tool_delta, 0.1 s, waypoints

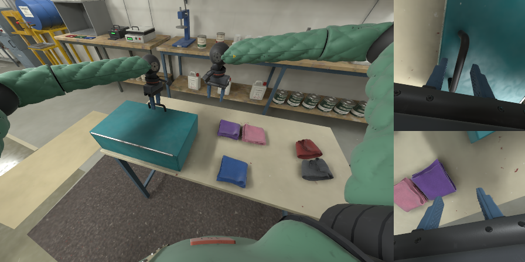R 97 404 634, 0 100 0, -87 0 50, 60. L -228 456 634, -5 98 -17, -29 -18 -94, 42. Base. Head -12 46. Camera 627, 0 72 69, 100 0 0

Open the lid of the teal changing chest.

R500500500500500499500 L500500500500500500494 B500500500 E504501
